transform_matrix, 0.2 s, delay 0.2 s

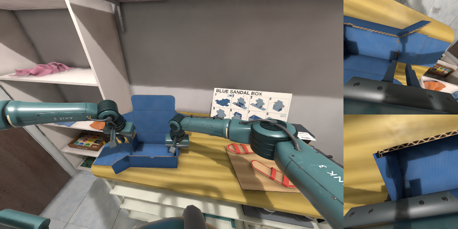R 495 46 22, 1 0 -100, -12 99 0, 9. L 454 283 124, 24 3 -97, -11 99 0, 26. Base. Head 9 35. Camera 116 14 540, 81 12 -58, 15 -99 0
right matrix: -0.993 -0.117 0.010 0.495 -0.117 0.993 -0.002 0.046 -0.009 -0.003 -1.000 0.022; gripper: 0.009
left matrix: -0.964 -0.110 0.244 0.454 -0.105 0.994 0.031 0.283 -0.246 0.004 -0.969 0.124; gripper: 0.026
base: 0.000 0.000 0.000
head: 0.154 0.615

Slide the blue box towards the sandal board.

right matrix: -0.998 -0.068 0.013 0.482 -0.068 0.998 0.000 -0.025 -0.013 -0.001 -1.000 0.022; gripper: 0.000
left matrix: -0.994 -0.067 0.091 0.390 -0.067 0.998 0.009 0.222 -0.092 0.003 -0.996 0.134; gripper: 0.000
